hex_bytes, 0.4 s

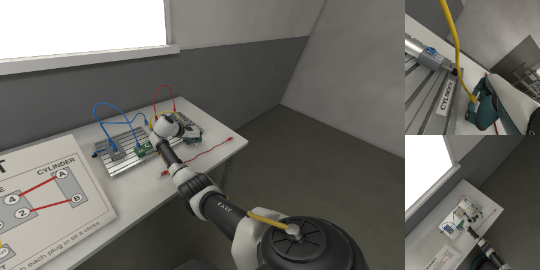R -1 559 596, 24 96 12, 84 -27 48, 5, tips 18 32 106, 18 62 107, 6 43 74, -10 40 66, -21 39 60. Base. Head -41 36. Camera 565, 5 65 76, 100 -7 0

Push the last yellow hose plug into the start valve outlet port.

804823702849863795FFF8158EB77682C7207798067FD7BC8017FE7CD8008027CF800800800800800
